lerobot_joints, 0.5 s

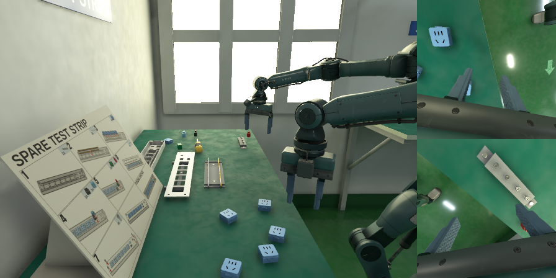R joints 85 40 -99 47 -85 78 -53, 593 -405 71, 1 -1 -100, 86 -50 1, 100. L joints 91 37 -107 76 -85 74 -74, 547 238 71, 0 -1 -100, -92 38 0, 50. Torso joints 387. Base. Camera 726 827 402, 7 -95 -30, -100 -8 0
{"right_j1.pos": 84.7, "right_j2.pos": 40.5, "right_j3.pos": -98.6, "right_j4.pos": 47.0, "right_j5.pos": -85.4, "right_j6.pos": 78.2, "right_j7.pos": -53.3, "right_grip.pos": 91, "left_j1.pos": 90.9, "left_j2.pos": 37.4, "left_j3.pos": -107.2, "left_j4.pos": 76.3, "left_j5.pos": -85.1, "left_j6.pos": 73.7, "left_j7.pos": -74.2, "left_grip.pos": 45, "t1.pos": 386.8, "forward.pos": 0.0, "left.pos": 0.0, "turn_left.pos": 0.0}

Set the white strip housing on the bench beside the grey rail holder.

{"right_j1.pos": 84.7, "right_j2.pos": 40.4, "right_j3.pos": -98.6, "right_j4.pos": 46.9, "right_j5.pos": -85.4, "right_j6.pos": 78.3, "right_j7.pos": -53.3, "right_grip.pos": 91, "left_j1.pos": 90.8, "left_j2.pos": 37.2, "left_j3.pos": -107.2, "left_j4.pos": 75.9, "left_j5.pos": -85.0, "left_j6.pos": 73.7, "left_j7.pos": -74.5, "left_grip.pos": 45, "t1.pos": 386.8, "forward.pos": 68.9, "left.pos": -51.3, "turn_left.pos": 8.4}
